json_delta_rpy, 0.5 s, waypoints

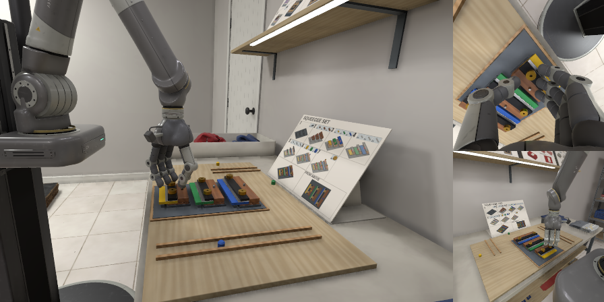R 415 -91 94, 1 0 -100, -78 63 -1, 31, tips 0 -28 176, 30 26 178, 0 26 178, -30 26 178. Base. Camera 449 -776 341, 16 96 -23, 99 -16 4

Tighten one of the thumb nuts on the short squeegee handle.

{"arm": {"position": {"x": -3.7, "y": 0.4, "z": -0.3}, "rotation": {"roll": 0.0, "pitch": 0.0, "yaw": 12.8}, "thumb": {"thumb_x": 0.0, "thumb_y": -0.4, "thumb_z": -0.1}, "index": {"index_x": 0.0, "index_y": 0.1, "index_z": -0.1}, "middle": {"middle_x": 0.0, "middle_y": 0.2, "middle_z": 0.5}, "ring": {"ring_x": 0.0, "ring_y": 0.1, "ring_z": -0.1}}}
